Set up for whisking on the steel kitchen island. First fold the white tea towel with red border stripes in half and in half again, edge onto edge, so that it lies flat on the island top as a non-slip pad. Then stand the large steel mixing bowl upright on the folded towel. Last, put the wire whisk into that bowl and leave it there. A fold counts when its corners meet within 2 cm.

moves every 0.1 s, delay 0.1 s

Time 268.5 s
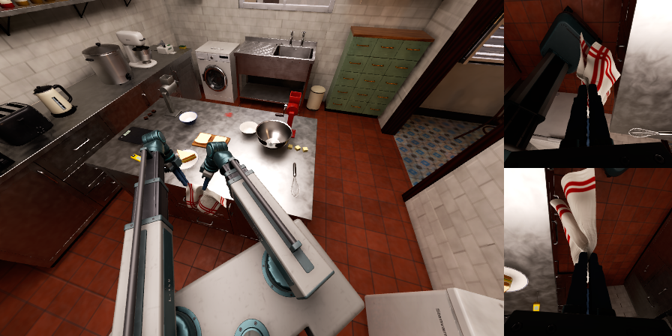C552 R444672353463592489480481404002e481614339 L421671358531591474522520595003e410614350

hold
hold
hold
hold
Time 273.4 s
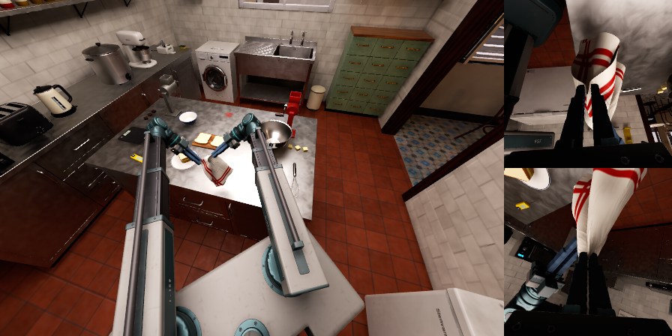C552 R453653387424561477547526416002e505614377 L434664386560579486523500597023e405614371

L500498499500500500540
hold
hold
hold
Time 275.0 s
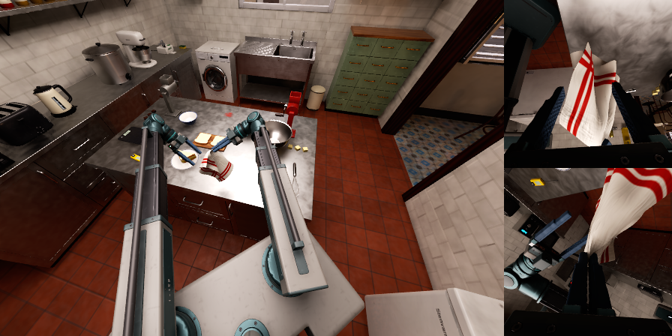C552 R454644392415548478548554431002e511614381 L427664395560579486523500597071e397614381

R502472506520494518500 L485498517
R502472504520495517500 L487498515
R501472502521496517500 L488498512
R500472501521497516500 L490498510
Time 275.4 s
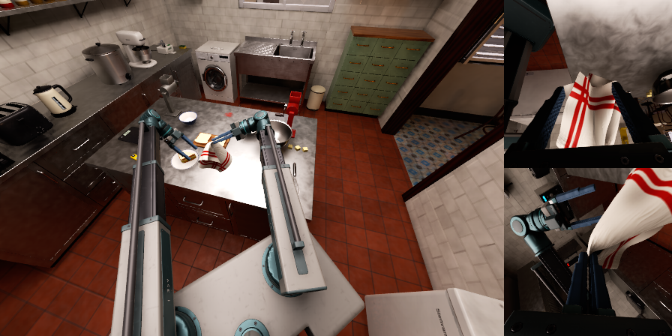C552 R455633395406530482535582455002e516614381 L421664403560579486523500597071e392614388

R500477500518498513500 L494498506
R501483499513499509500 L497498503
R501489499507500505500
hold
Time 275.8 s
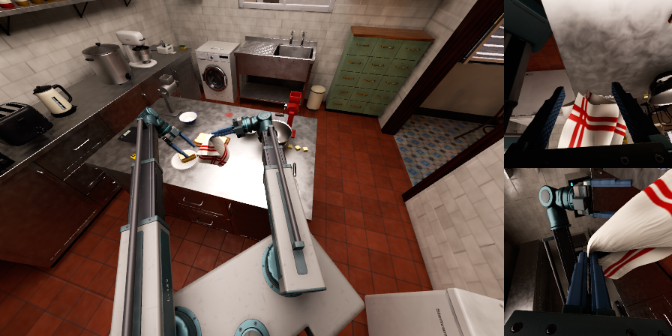C552 R455625396403518485521595477002e518614380 L418664405560579486523500597071e390614391

hold
R499498498500500500500
hold
R500498499
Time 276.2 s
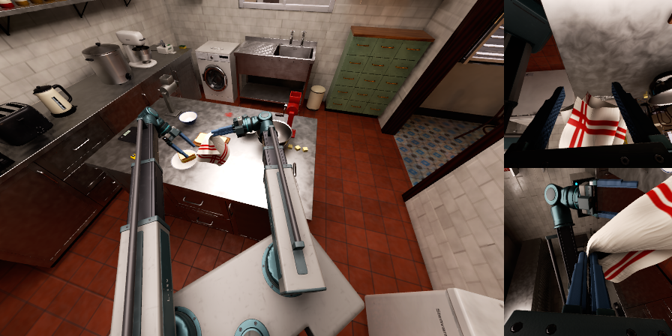C552 R455625396403517485520596478002e517614380 L418664405560579486523500597071e390614391

hold
hold
hold
hold
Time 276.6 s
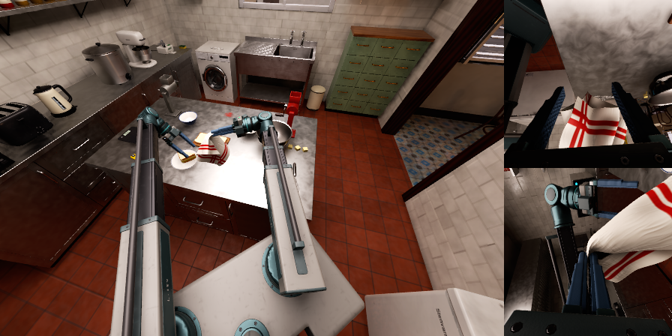C552 R455625396403517485520595478002e518614380 L418664405560579486523500597071e390614391

hold
hold
hold
hold
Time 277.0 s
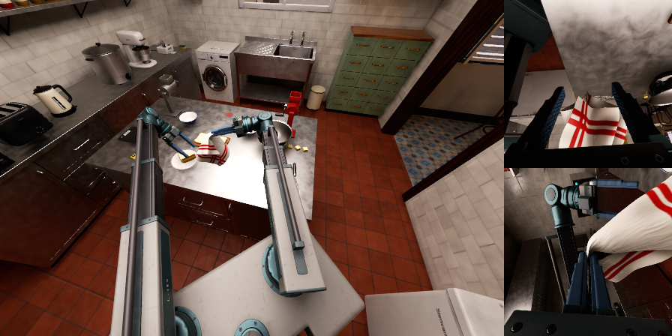C552 R455625396403517485520595478002e518614380 L418664405560579486523500597071e390614391

hold
hold
hold
hold
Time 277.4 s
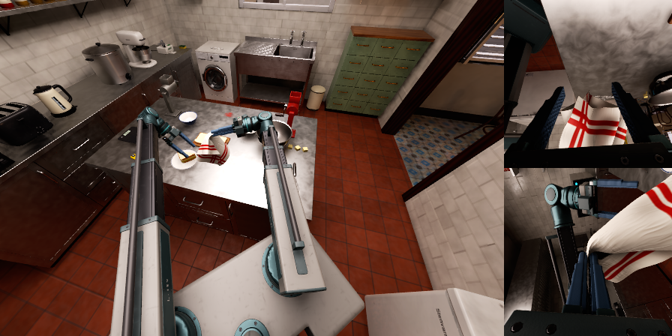C552 R455625396403517485520595478002e518614380 L418664405560579486523500597071e390614391

hold
hold
hold
hold
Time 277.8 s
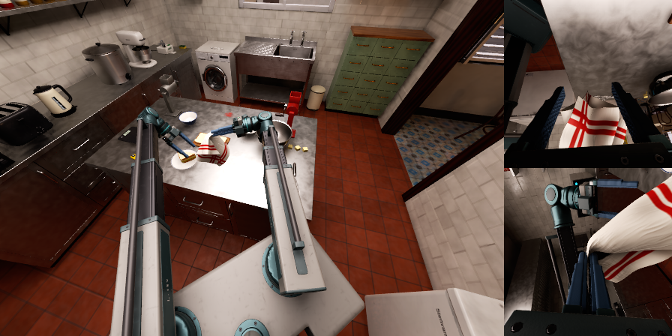C552 R455625396403517485520595478002e518614380 L418664405560579486523500597071e390614391

hold
hold
hold
R501499494500498499500 L504500501501503502486
R502501490500496498500 L509502503502507503500
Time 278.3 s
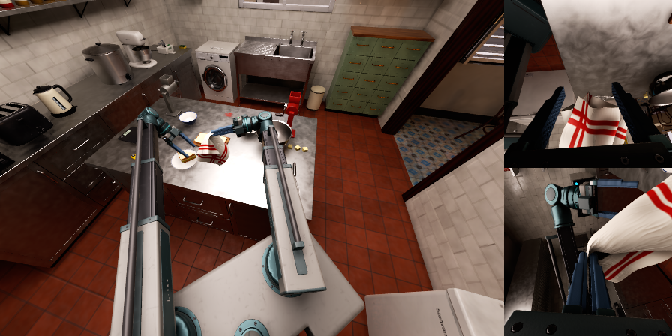C552 R455625396403517485520595478002e518614380 L418664405560579486523500597071e391614391

R503502487499494498500 L513503505503510504500
R504502485499493498500 L515504505504512505500
R504502484499492498500 L517505503504513505500
R505503485498492497500 L516504501503513504500
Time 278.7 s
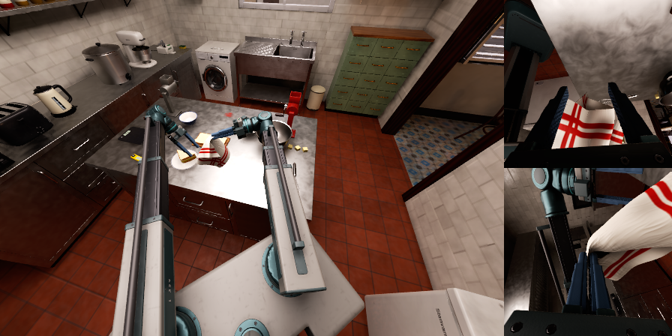C552 R456627390405520476525594479002e517614380 L424666408552583480538498592057e401614396

R505503486498493497500 L516503500502513504500
R505502487499493498500 L516503498502514504500
R505501487499493498500 L517503496502514503500
R505501488499494498500 L516502494502514503500
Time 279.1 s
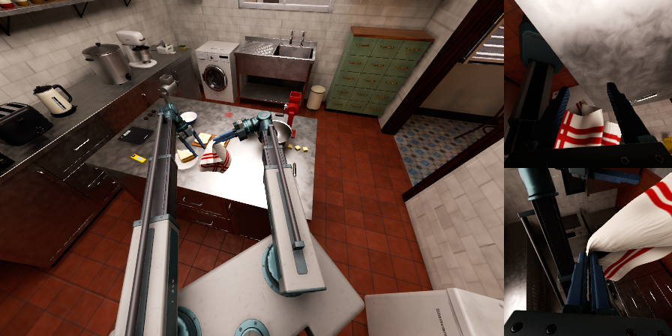C552 R458628385409522465531593479002e517614382 L431669408542587474557497582057e412614400

R505501489499495498500 L516501493501514503500
R505500490499495498500 L516500491501513503500
R503500492499496499500 L513500492500511502500
R501499495 L509499493500508501500
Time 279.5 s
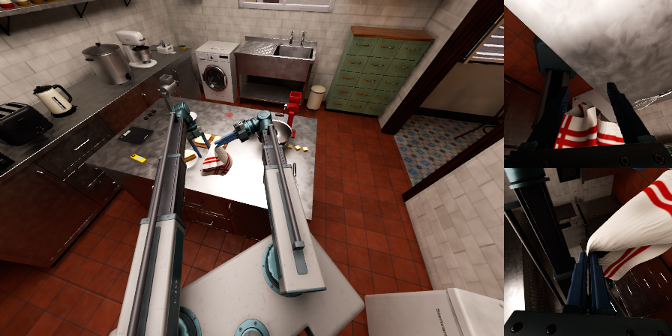C552 R460629381412524458535592480002e517614382 L438670405533589467572499569057e423614401

R500499497 L504499496500504501500
hold
hold
hold
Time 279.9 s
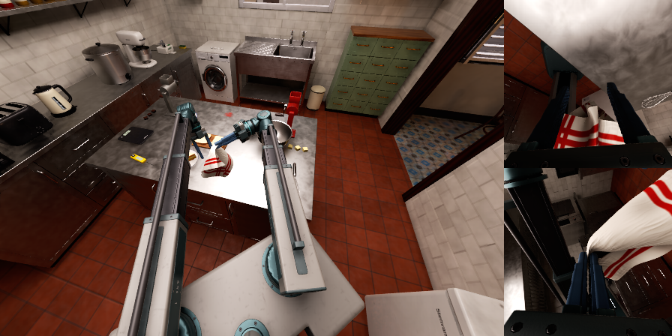C552 R461629380413524457535592480002e517614382 L440670404530589465576500565057e425614401

hold
hold
R500498499
hold
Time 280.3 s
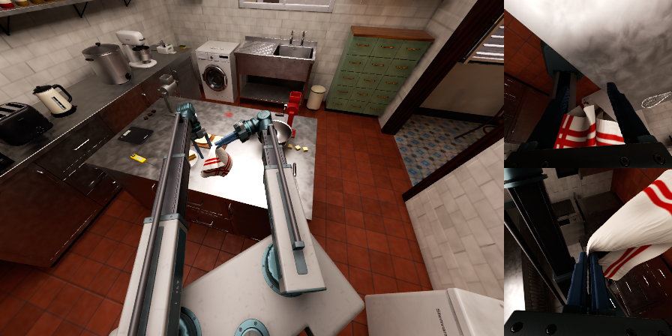C552 R461629380413524457535592480002e517614382 L440670404530589465576500565057e425614401

hold
hold
hold
hold
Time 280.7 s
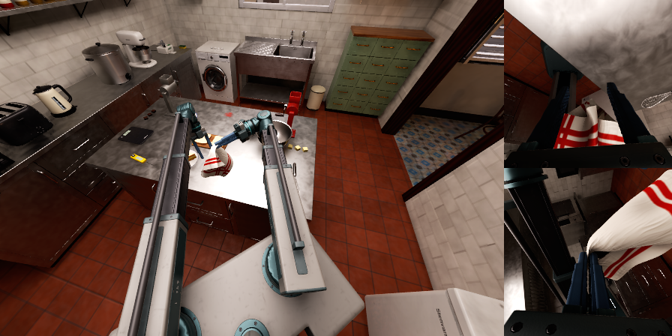C552 R461629380413524457535592480002e517614382 L440670404530589465576500566057e425614401

hold
hold
hold
hold
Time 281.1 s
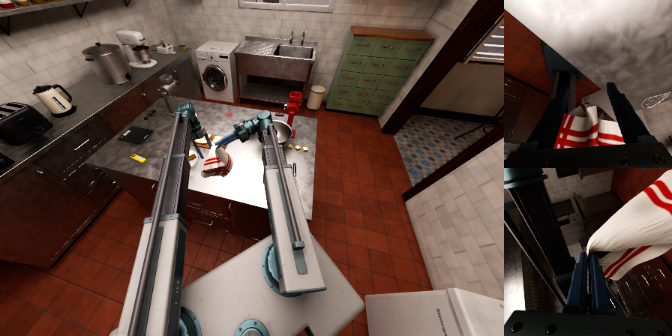C552 R461629380413524457535592480002e517614382 L440670404530589465576500566057e425614401

hold
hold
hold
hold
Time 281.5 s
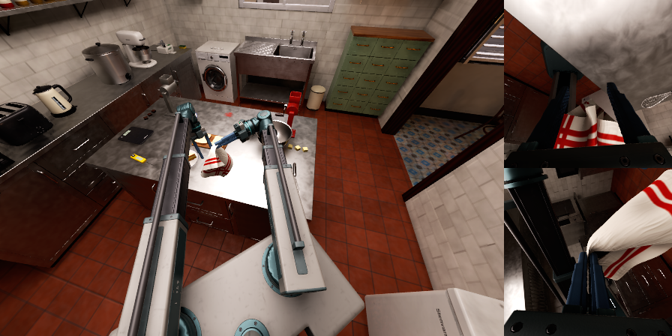C552 R461629380413524457535592480002e517614382 L440670404530589465576500566057e425614401

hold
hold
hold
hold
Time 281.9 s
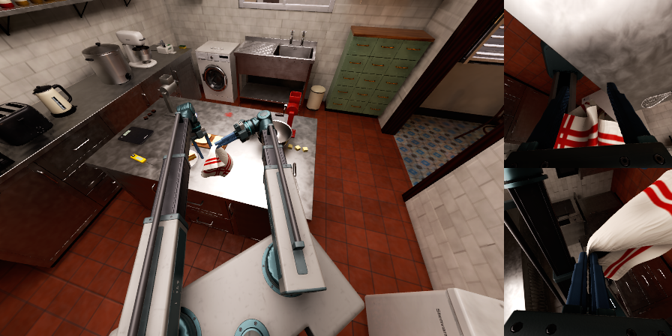C552 R461629380413524457535592480002e517614382 L440670404530589465576500566057e425614401

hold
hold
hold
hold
L505497493500499500481
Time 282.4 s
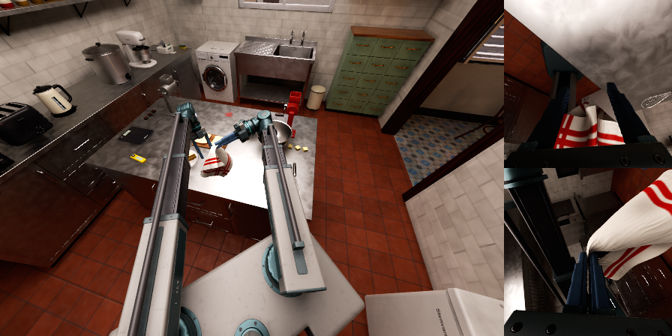C552 R461629380413524457535592480002e517614382 L440670404530589465576500566057e425614401

L510497487500498500500
L514497482500498500500
L515497481500498500500
L516497481500497499500
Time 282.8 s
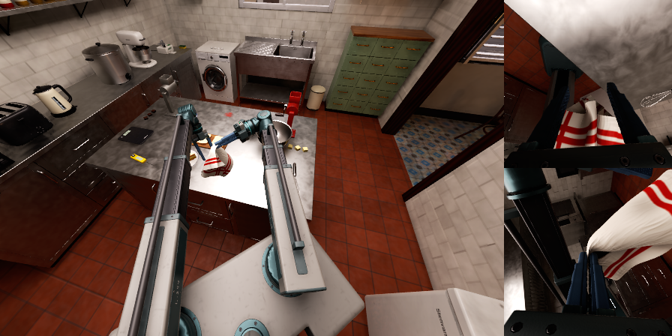C552 R461629380413524457535592480002e517614382 L444670399531589465574500567043e429614395

L515497482500497499500
L511497486500498500500
L507497490500498500500
L504497494
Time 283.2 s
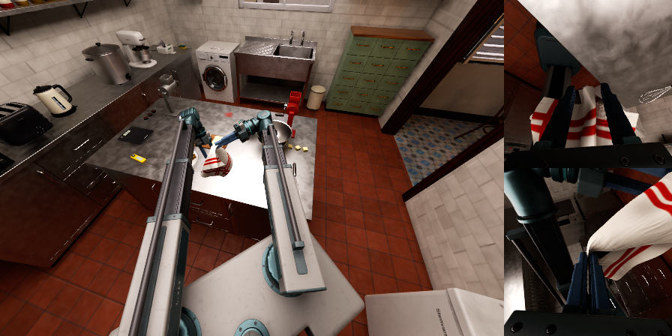C552 R461629381413524457535592480002e517614382 L450669393533588466571500570038e433614388

hold
L500498499
hold
hold
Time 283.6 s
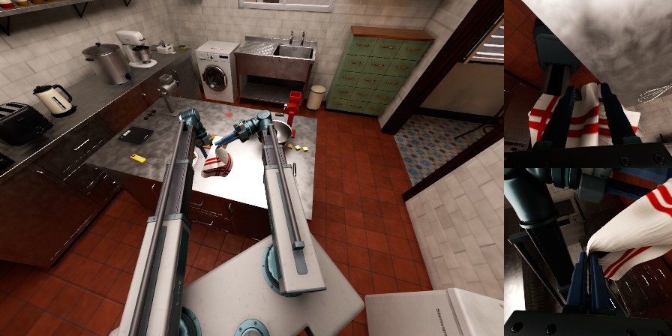C552 R461629381413524457535592480002e517614382 L450669392534588466571500571038e433614388

hold
hold
hold
hold
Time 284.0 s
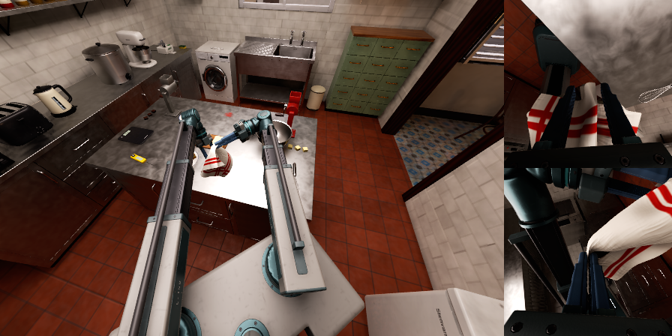C552 R461629380413524457535592480002e517614382 L450669392533588466571500571038e433614388

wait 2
L502498498
L503498497501500500463
L503498497
hold
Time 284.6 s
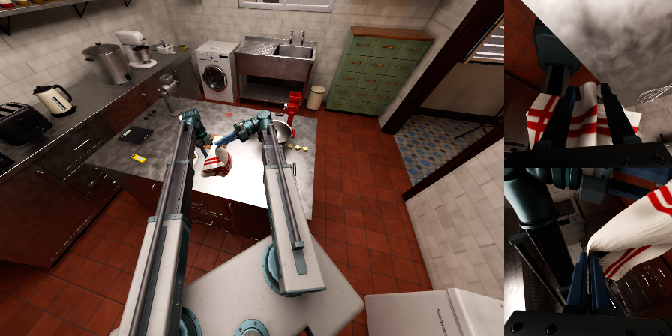C552 R461629380413524457535592480002e517614382 L451669392534588467571500571038e434614387

hold
hold
hold
hold
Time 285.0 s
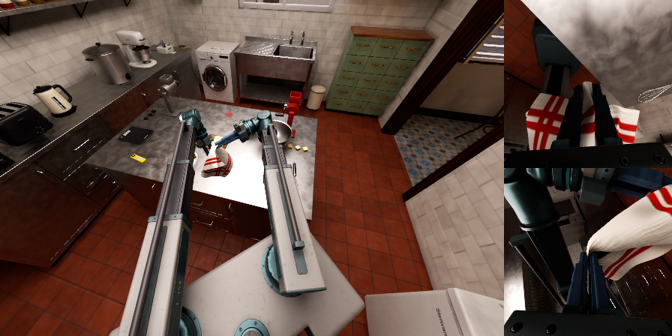C552 R461629380413524457535592480002e517614382 L452669392534588467571499571003e434614387

hold
hold
hold
hold
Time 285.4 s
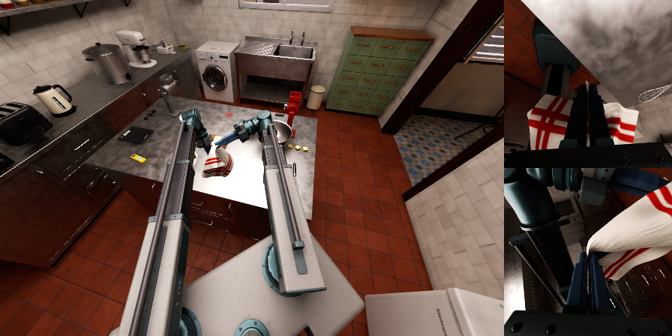C552 R461629381413524457535592480002e517614382 L452669392534588467571499571003e434614387

hold
hold
hold
hold
